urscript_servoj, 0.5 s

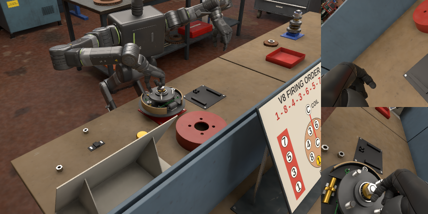R joints 109 57 -93 106 117 -62 -35, 460 -163 961, 5 0 -100, 16 99 1, 15, tips 15 23 124, 16 62 123, 7 44 74, -10 40 66, -21 39 60. L joints 134 68 -98 128 84 -84 60, 422 259 1043, 0 0 -100, -100 -2 0, 31, tips 15 -15 125, 15 -78 125, 6 -43 74, -10 -40 66, -22 -39 60. Torso joints 212. Base. Camera 1393 -737 1639, -69 44 -58, 55 83 -3
servoj([1.9081, 0.9867, -1.6219, 1.8561, 2.0353, -1.0818, -0.6156]) # right
rq_move(216) # right
set_thumb([0.015, 0.023, 0.124]) # right
set_index([0.016, 0.062, 0.123]) # right
set_middle([0.007, 0.044, 0.074]) # right
set_ring([-0.010, 0.040, 0.066]) # right
set_little([-0.021, 0.039, 0.060]) # right
servoj([2.3319, 1.1946, -1.7138, 2.2261, 1.4735, -1.4661, 1.0538]) # left
rq_move(173) # left
set_thumb([0.015, -0.015, 0.125]) # left
set_index([0.015, -0.078, 0.125]) # left
set_middle([0.006, -0.043, 0.074]) # left
set_ring([-0.010, -0.040, 0.066]) # left
set_little([-0.022, -0.039, 0.060]) # left
set_torso([0.212])
set_base([0.000, 0.000, 0.0000])

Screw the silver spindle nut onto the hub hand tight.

servoj([1.9077, 0.9839, -1.6231, 1.8570, 2.0338, -1.0800, -0.6131]) # right
rq_move(193) # right
set_index([0.014, 0.079, 0.126]) # right
set_middle([0.007, 0.043, 0.074]) # right
set_ring([-0.010, 0.040, 0.065]) # right
servoj([2.3315, 1.1955, -1.7137, 2.2253, 1.4730, -1.4657, 1.0521]) # left
rq_move(174) # left
set_thumb([0.015, -0.015, 0.124]) # left
set_ring([-0.010, -0.041, 0.066]) # left
set_little([-0.021, -0.039, 0.060]) # left
set_base([0.000, 0.000, -0.0001])
